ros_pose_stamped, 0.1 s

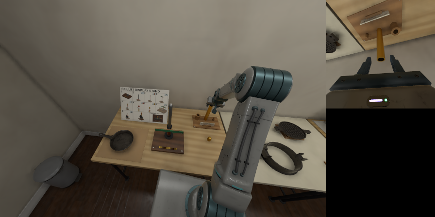R 681 -73 199, 50 -5 -86, 11 99 0, 55. Base. Camera 2 168 792, 68 15 -71, 22 -98 0
pose: {position: {x: 0.6807, y: -0.0726, z: 0.1990}, orientation: {x: 0.055, y: 0.964, z: -0.013, w: 0.260}}
gripper: {position: 0.0554}
base: {forward: 0.0000, left: 0.0000, turn_left: 0.000}

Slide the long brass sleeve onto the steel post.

pose: {position: {x: 0.6871, y: -0.0732, z: 0.1879}, orientation: {x: 0.055, y: 0.964, z: -0.013, w: 0.260}}
gripper: {position: 0.0484}
base: {forward: 0.0002, left: 0.0000, turn_left: 0.000}
